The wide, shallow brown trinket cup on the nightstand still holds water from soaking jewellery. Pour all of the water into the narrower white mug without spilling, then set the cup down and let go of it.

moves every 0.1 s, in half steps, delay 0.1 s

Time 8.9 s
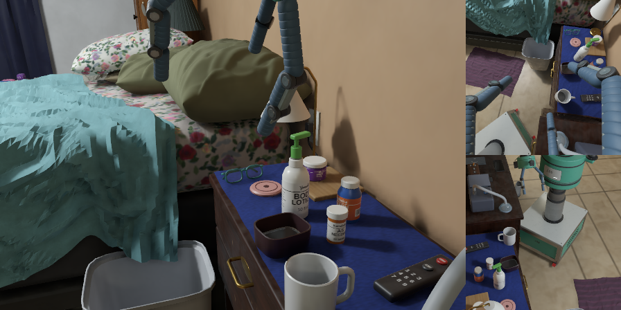C520 R496516355479580556547458578128e463364240

hold
R503502505
R506504513501498497500
R513512527502492492500
R521520541500488486500
R531536556501486480500
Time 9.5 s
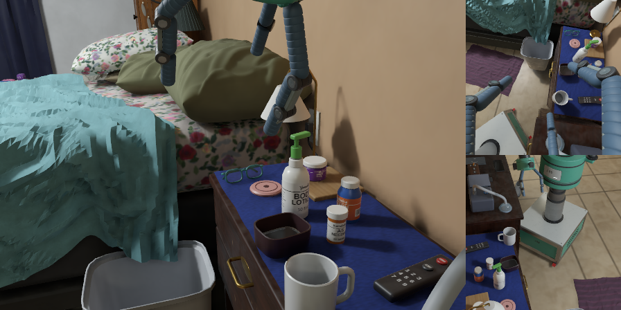C520 R498518359480581556542456579128e465366242

R536552567502482477500
R538564571502478474500
R541574571501478473500
R538578566503478472500
R535580563503478472500
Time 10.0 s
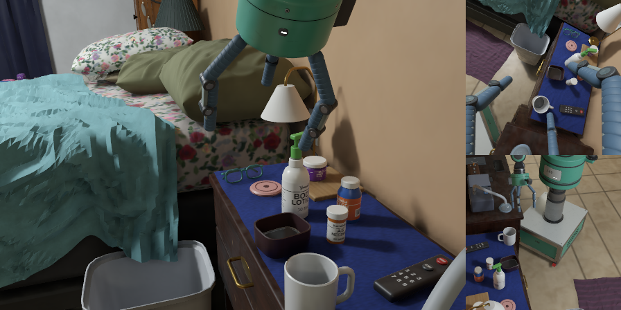C520 R507533376487584552517450585128e473376260

R534584561500478471500
R531586561498478472500
R529586558498478472500
R530588555499478474500
R527590554498476472500
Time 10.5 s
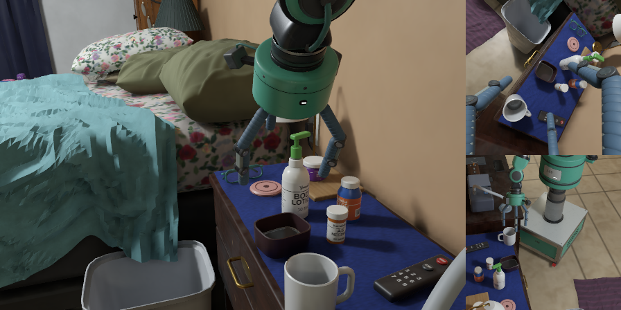C520 R516556392497587549487451586128e479392280

R521590553498476472500
R515580548498480475500
R514568539498484479500
R510550529500488486500
R505532518500492490500
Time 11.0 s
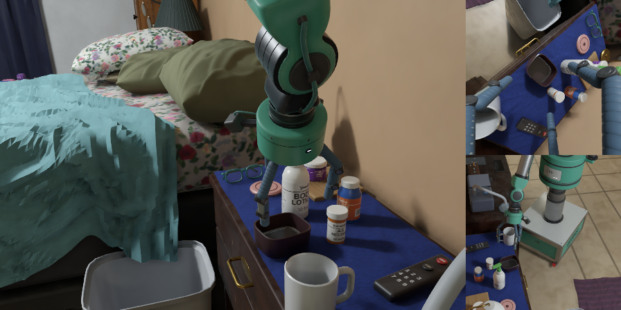C520 R520577404505588547461459582128e483410296

R501516509499496496500
hold
hold
R500496500502500499500
hold
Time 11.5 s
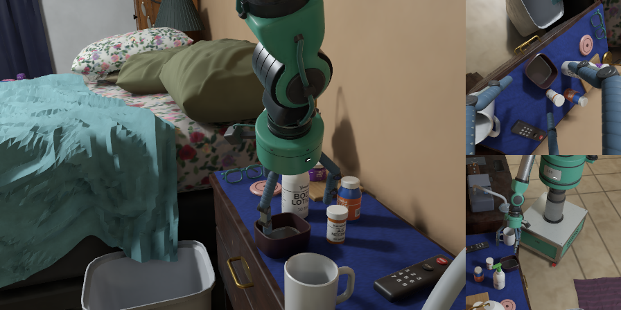C520 R521580406506588547458460581128e483414299

hold
R500500500
R502508506498500501500
R502518511496500501500
R501528516491498504500
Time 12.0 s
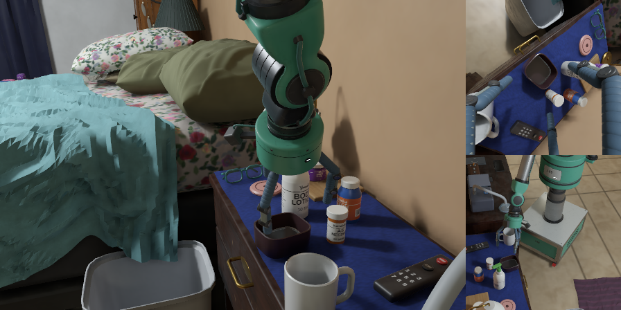C520 R521581407506589546458461582128e484415301

R500532517486498505500
R501534516485498506500e514526542
R500546517478498507500e511550541
R500558522472498509500e511574548
R501568523476498507500
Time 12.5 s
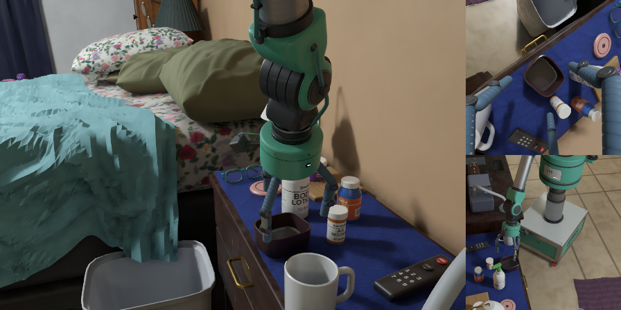C520 R521591411501595533458471586128e487421310

R499568520
R500550514497500499500
R500536510500500500500
R500518507
hold
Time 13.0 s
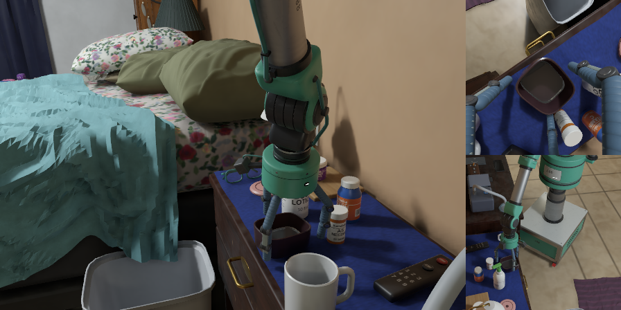C520 R521604415498597524458478588128e489437319

hold
R499498498502500499460
R500500500500500500460
R500500500500500500460
R500500500500500500460
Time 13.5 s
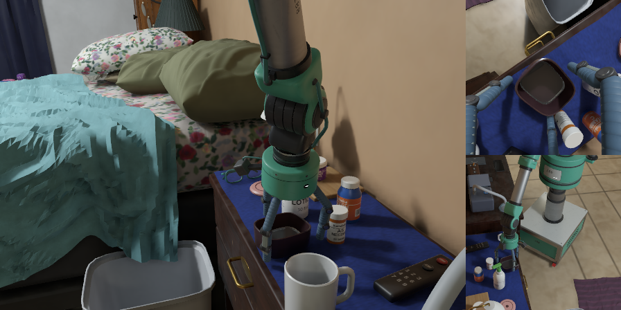C520 R521605415498597524458477588119e489438319

R499498498500500500468
hold
hold
hold
R500492500
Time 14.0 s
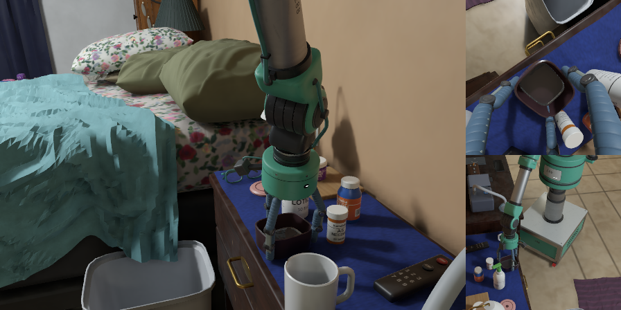C520 R521605415498597524458477588101e489438319

R500484500
R500468500
R500454500
R500434500
R502424496
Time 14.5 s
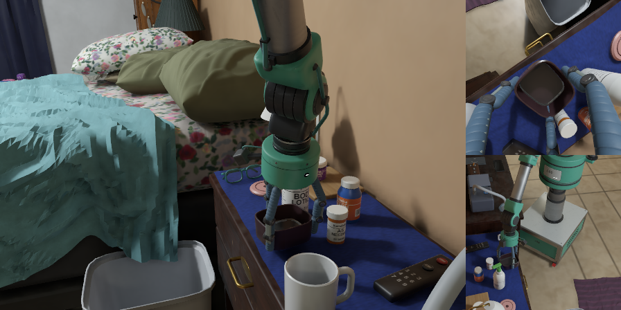C520 R521598415498597524458477588101e488434317

R505420487
R509424474500502500500
R518436459
R524452443498502501500
R529470432498502501500
